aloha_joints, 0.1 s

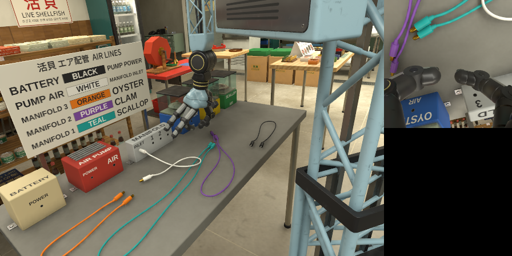R joints -15 67 2 116 -27 -10 -65, 559 187 85, 8 14 -99, -31 94 11, 19, tips 0 -23 158, 30 125 157, 0 20 160, -30 124 157. Torso joints 841. Base. Camera -368 440 517, 89 -22 -41, -28 -96 -8
[-0.261, 1.162, 0.040, 2.022, -0.477, -0.178, -1.136, 0.12, 0.000, -0.023, 0.158, 0.030, 0.125, 0.157, 0.000, 0.020, 0.160, -0.030, 0.124, 0.157, 0.841, 0.000, 0.000, 0.000]

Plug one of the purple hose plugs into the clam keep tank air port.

[-0.171, 1.175, 0.038, 1.986, -0.414, -0.165, -1.054, 0.12, 0.000, -0.023, 0.158, 0.030, 0.126, 0.156, 0.000, 0.020, 0.160, -0.030, 0.124, 0.157, 0.841, 0.000, 0.000, 0.000]
